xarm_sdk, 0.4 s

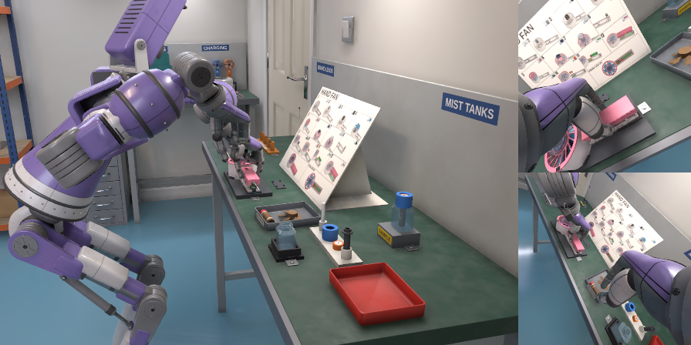R 341 -402 188, 0 -1 -100, 82 57 0, 2, tips 15 34 124, 16 59 125, 6 44 74, -10 40 66. L 440 -144 54, 1 0 -100, -100 0 -1, 17, tips 15 -25 124, 15 -69 125, 6 -45 63, -10 -43 56. Base. Camera 178 -1431 480, 21 93 -31, 97 -22 -1
right.set_servo_cartesian([341.3, -401.7, 187.7, -179.9, 0.4, 124.8])
right.set_gripper_position(22)
right.move_thumb(15.0, 33.9, 124.2)
right.move_index(16.1, 58.9, 125.1)
right.move_middle(6.3, 43.9, 74.0)
right.move_ring(-10.1, 40.5, 66.3)
left.set_servo_cartesian([439.6, -144.0, 53.6, -179.6, 0.0, -90.2])
left.set_gripper_position(148)
left.move_thumb(15.1, -25.1, 124.4)
left.move_index(15.1, -69.0, 125.2)
left.move_middle(6.4, -44.5, 63.4)
left.move_ring(-9.9, -42.6, 56.3)
base.move(0.0, 0.0, 0.0)

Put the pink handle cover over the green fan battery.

right.set_servo_cartesian([341.3, -401.6, 187.7, -179.9, 0.4, 124.8])
right.set_gripper_position(23)
right.move_thumb(15.2, 33.9, 124.2)
right.move_index(15.9, 58.6, 125.2)
right.move_middle(6.2, 43.8, 74.0)
right.move_ring(-10.1, 40.5, 66.4)
left.set_servo_cartesian([439.7, -140.3, 40.5, -179.6, -0.1, -90.1])
left.set_gripper_position(15)
left.move_thumb(16.1, -37.0, 121.6)
left.move_index(16.3, -56.4, 122.4)
left.move_middle(6.4, -44.6, 63.3)
left.move_ring(-9.9, -42.6, 56.2)
base.move(0.2, 0.0, 0.0)
